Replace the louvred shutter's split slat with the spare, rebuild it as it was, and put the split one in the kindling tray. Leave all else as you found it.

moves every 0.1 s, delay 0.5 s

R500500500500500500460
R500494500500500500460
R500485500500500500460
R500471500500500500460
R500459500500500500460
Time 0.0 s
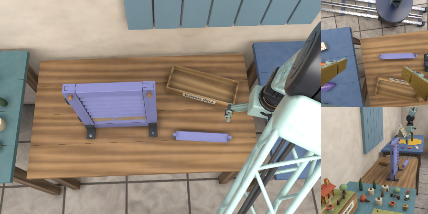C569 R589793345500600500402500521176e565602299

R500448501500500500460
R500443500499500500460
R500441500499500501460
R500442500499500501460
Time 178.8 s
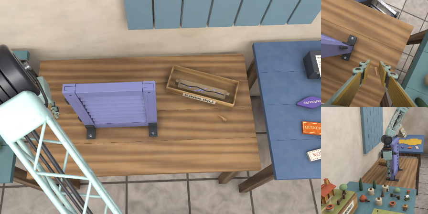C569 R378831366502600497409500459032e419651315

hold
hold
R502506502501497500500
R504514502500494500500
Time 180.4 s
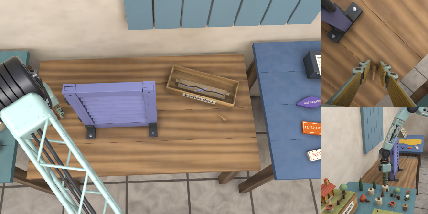C569 R376853371500600500420500440032e415668321

hold
hold
hold
hold
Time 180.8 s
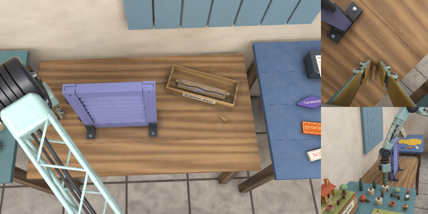C569 R376853371500600500420500440017e415668321

R500488500
R501475499
R504457495500502501500
R508448490500504500500
R514441482500507500500
R518439476500510500500
R522440472500511500500
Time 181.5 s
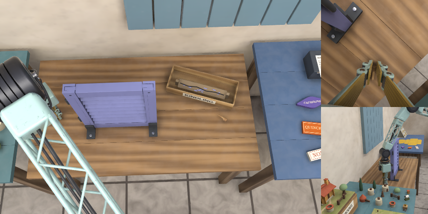C569 R376848371500600501420500440014e416664320

R522439471500511499500
R522439471499511499500
R522439472499512499500
R525439473499511499500
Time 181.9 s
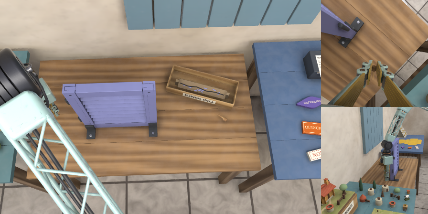C569 R380828366498600503416500446014e422641312

R528441474499509499500
R535443477499507499500
R540446480498506499500
R543450483499507498500
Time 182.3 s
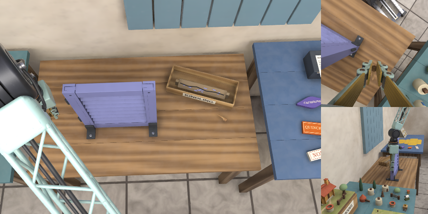C569 R390800353496600507407499462014e432616298

R543455486499510498500
R535463491501514498500
R527471498501515499500
R515483507501511498500
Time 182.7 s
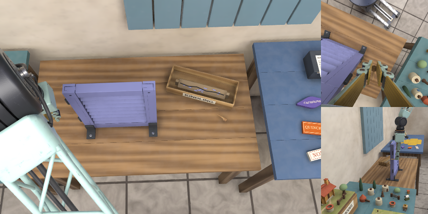C569 R404777343496599509404499472014e447595283

R507492513500506498500
R501499512
R500500505500501499500
R500500501
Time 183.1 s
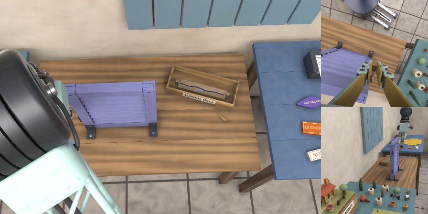C569 R418762339497599511401498487014e461582271

hold
hold
R500500502
R499500504500501500500
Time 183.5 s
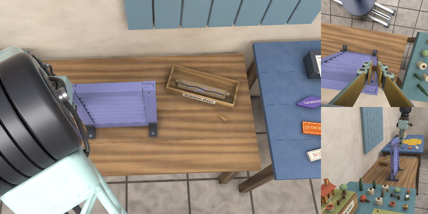C569 R420759343499599511400500495014e462583272

R499500506
R499500506
R500499506
R500500506
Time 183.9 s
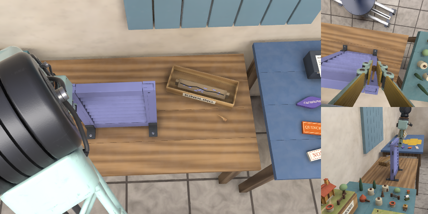C569 R420759343499599512400500495014e462582272

R500500505
R500500506
R500500506
R500500506
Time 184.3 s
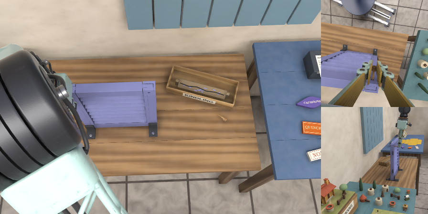C569 R420759346499599512400500495014e462583273

R499501506
R499500506
R500500506
R500500506
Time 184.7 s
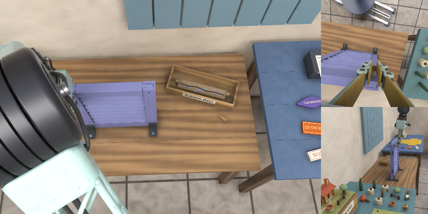C569 R420759348499599512400500495014e462584275

R500500506
R500500506
R500500506
R500500507
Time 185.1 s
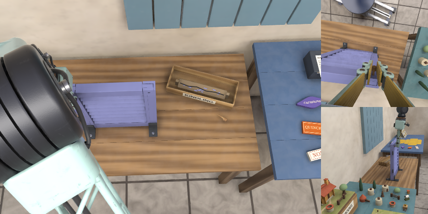C569 R420759350500599512400500495014e461585276

R500500506
hold
R500500502
hold
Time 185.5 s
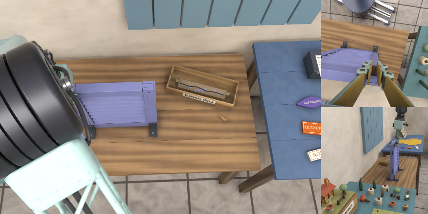C569 R420759352499599512400500495014e461586277

hold
R500500500
hold
hold
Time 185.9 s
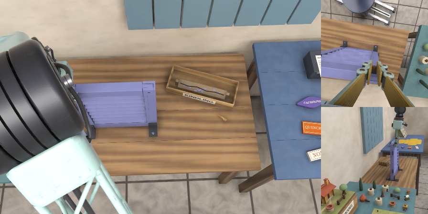C569 R420759354499599512400500496014e461586278

R500500501
R500500501499500500517
R500500501500500500500
hold
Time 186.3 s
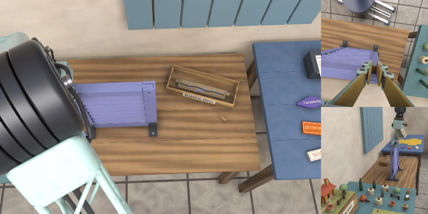C569 R420759354499599512400500496014e461586278

hold
hold
hold
R501500491
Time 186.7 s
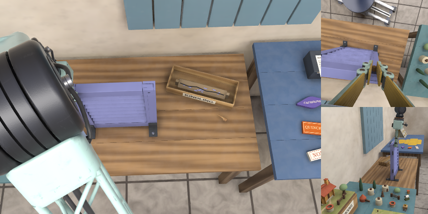C569 R420759354499599511400500496026e461586278

R503501483
R510503480500499500500
R520506486500497500500
R534512492499495500500
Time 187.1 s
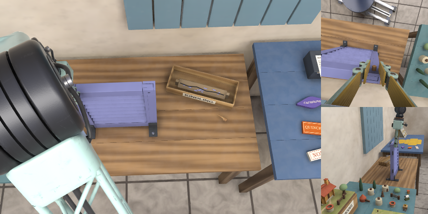C569 R420759354499599512400500495032e461586278

R546516497498493500500
R556520499498492500500
R561522500498491499500
R563522499498491499500
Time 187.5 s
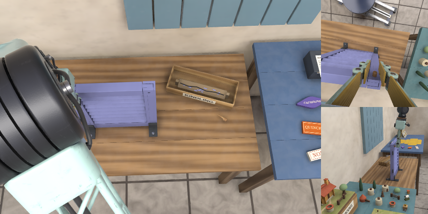C569 R425761347499599512400500493032e463584275

R563523500498491498500
R564523499499491498500
R564523499499490498500
R564523499499491498500
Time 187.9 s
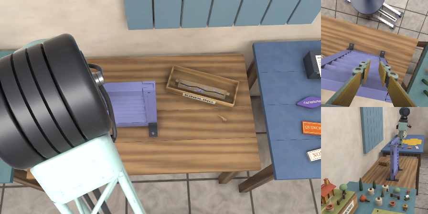C569 R445768347497599510402499482032e473584281

R563525500498491497500
R561526502499491497500
R561528504499490497500
R561531506499491497500
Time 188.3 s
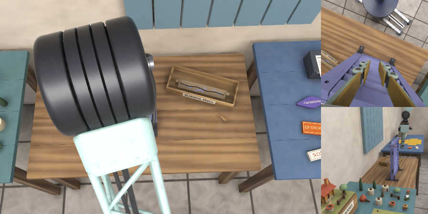C569 R471777347496600508405498469032e487587290

R559533508499491497500
R557535510499491497500
R556536512499491497500
R555538513499491497500
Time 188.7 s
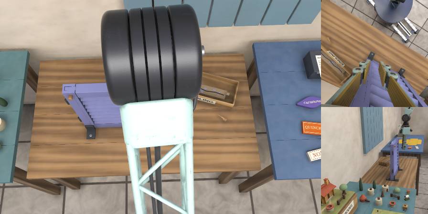C569 R497788348496600505410498456032e503593301

R554539515500491497500
R554539516500491497500
R553539516500492497500
R554539516501493497500
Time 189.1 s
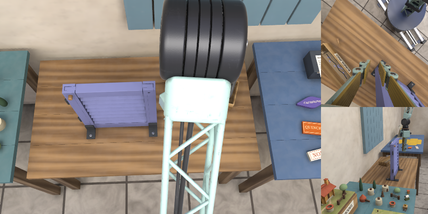C569 R520802352496600502417498444032e520605314

R554539516501493497500
R554538516501494497500
R553536516501495497500
R549532514501496497500
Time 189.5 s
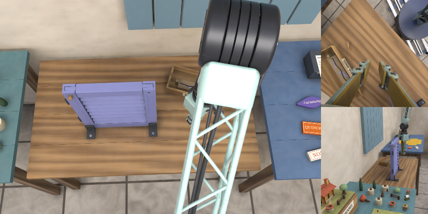C569 R542817358496600500425497434032e537620325

R541526512501497497500
R529518509
R519512506
R509505504
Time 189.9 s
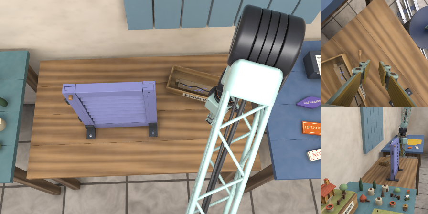C569 R564833365497600499431497428032e554636332

R503502501
hold
hold
R501507502500497499500
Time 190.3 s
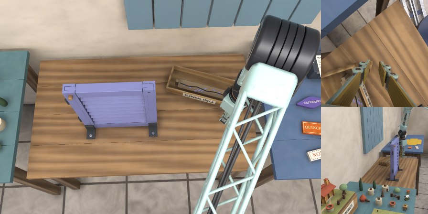C569 R577841368498600499433498426032e564645334

R503515503500494500500
R503522503500495500500
R502522502
R500519500
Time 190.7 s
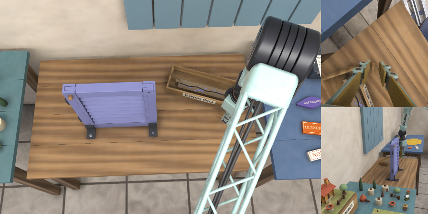C569 R577841369500600500433500426032e564645334

R500514500
R500507499
hold
R500500500
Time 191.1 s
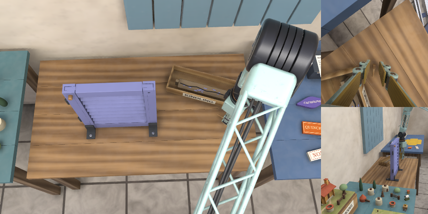C569 R578850370500600499437499422032e565652337

hold
R500500501500500500468
hold
R500500500
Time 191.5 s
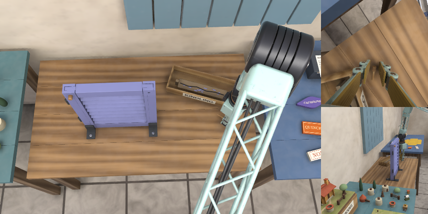C569 R578853369500600500437500422032e566655338

hold
hold
hold
hold
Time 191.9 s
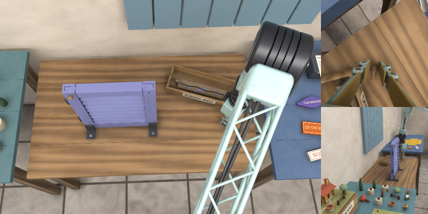C569 R578853370500600500437500422032e566655338

hold
R500489500
R499476500500501500500
R494460498501505500500
R487453495501510501500
R475449491502519502500
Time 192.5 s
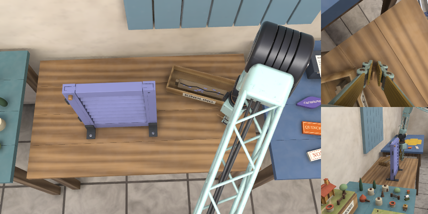C569 R578853370500600500437500422014e566655338

R466449489502527503500
R459450487502529503500
R457450486502527504500
R456450485501523504500
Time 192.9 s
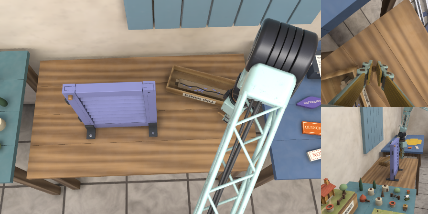C569 R576839369500600502432502427014e562642333

R455451484500518503500
R452453484499511503500
R451455483
R450456482498498502500
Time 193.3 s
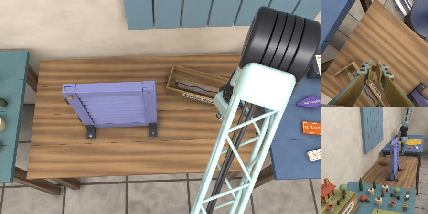C569 R563820364500600507411503454014e550621322

R449457482497493501500
R448458482497491501500
R447459483497492501500
R447460484498497502500
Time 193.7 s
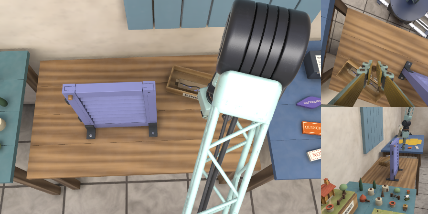C569 R544800357499599510403502476014e534602310

R446460485498503502500
R448462488500510503500
R451465490501516503500
R459472495501518503500
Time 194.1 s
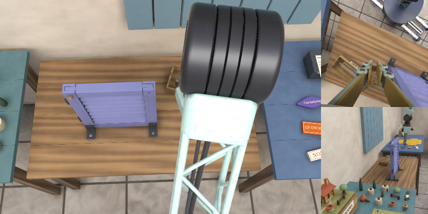C569 R524783350500600509406503467014e518588294

R469479500501516503500
R481488508500510502500
R491495513500505502500
R496499511
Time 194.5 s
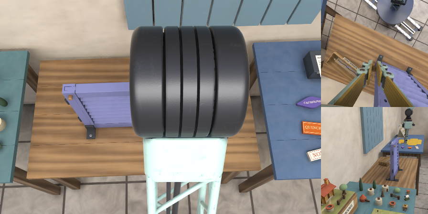C569 R502766344500599510403502475014e504577278

R499500505
hold
hold
hold
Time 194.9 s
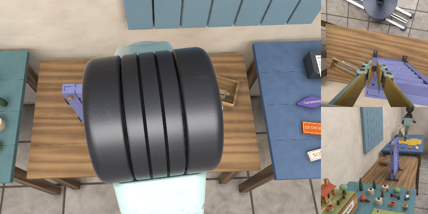C569 R491759345500599512400501495014e500575273

R499500501
R499500503
R499500504
R499500506
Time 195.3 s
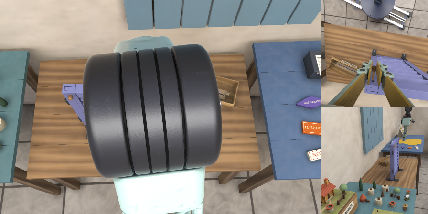C569 R491759347499599512400500495014e500575273

R500500506
R500501506
R500500506
R500500506
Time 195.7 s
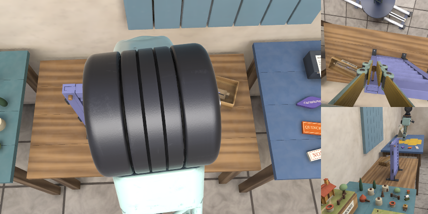C569 R491759348499599512400500495014e500576274

R500500506
R500500506
R500500506
R500500506
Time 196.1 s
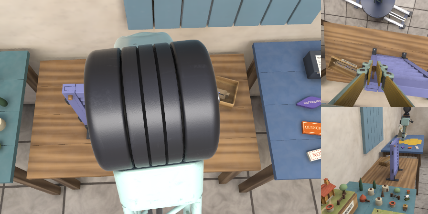C569 R490759350499599512400500495014e500576275

R500500507
R500500506
R500500506
R500500506
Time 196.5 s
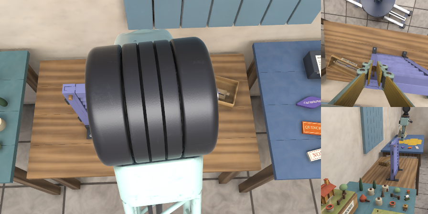C569 R490759352499599511400500495014e500577277

R500500506
R500500506
R500500506
hold
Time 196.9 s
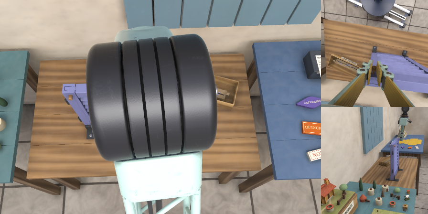C569 R490759355499599512400500495014e500578278

R500500502
hold
hold
R500500500
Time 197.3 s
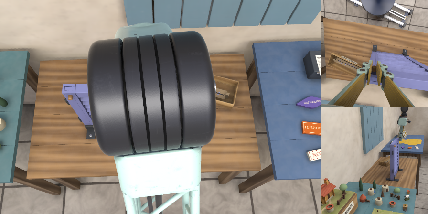C569 R490759357499599511400500495014e500579280

hold
hold
hold
R500500500499500500518
hold
